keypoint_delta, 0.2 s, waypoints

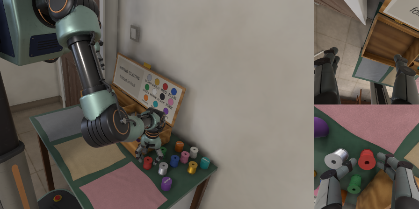R 49 693 686, 0 100 0, -96 0 28, 47, tips 0 -33 145, 12 32 146, -12 32 147. L -335 478 1237, 0 100 0, 86 0 -50, 126, tips 0 75 145, 12 -74 147, -12 -74 147. Base. Camera 736, 6 50 86, 99 -13 0

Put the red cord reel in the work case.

R500500500492500502508500498t500505500i500496500m500495500 L500500500500500500500500500 B500500500
